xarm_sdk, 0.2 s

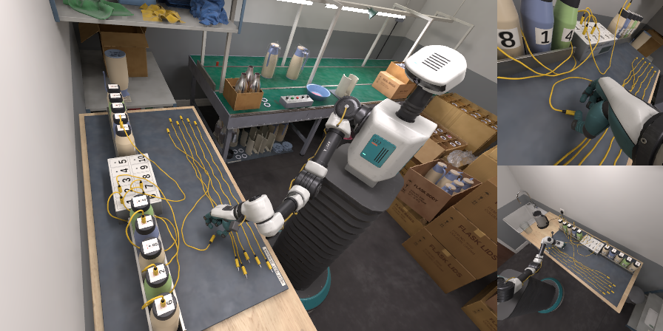R 605 -241 65, 22 4 -97, 15 -99 0, 9, tips 18 30 107, 18 64 108, 7 44 74, -10 40 66, -21 39 60. Base. Camera 984 55 870, -62 -39 -68, -68 71 21
arm.set_servo_cartesian([604.6, -240.6, 65.0, -179.9, -12.9, 8.8])
arm.set_gripper_position(82)
arm.move_thumb(17.5, 29.8, 106.6)
arm.move_index(17.8, 64.4, 108.0)
arm.move_middle(6.6, 43.6, 73.7)
arm.move_ring(-9.7, 40.2, 66.0)
arm.move_little(-21.0, 38.9, 59.8)
base.move(0.0, 0.0, 0.0)

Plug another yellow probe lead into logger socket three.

arm.set_servo_cartesian([605.3, -241.6, 65.9, -180.1, -9.3, 23.8])
arm.move_thumb(17.4, 29.9, 106.6)
arm.move_index(17.8, 64.2, 108.1)
arm.move_middle(6.6, 43.7, 73.9)
arm.move_ring(-9.8, 40.3, 65.7)
arm.move_little(-20.7, 38.9, 59.8)
